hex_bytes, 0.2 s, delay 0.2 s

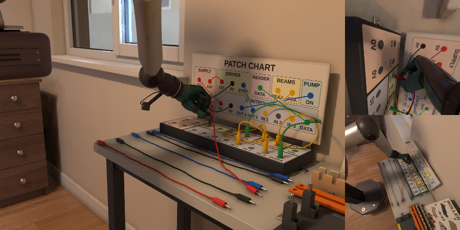R 121 267 1024, 74 62 -25, 32 0 95, 0, tips 16 36 124, 16 57 126, 7 45 65, -10 42 58, -22 41 53. Base. Camera 332, 0 25 97, 100 -1 0

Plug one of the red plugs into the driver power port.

81E7F481A800800800FFF81483C7D18127C17C78008017F48048097EE800800800800800800
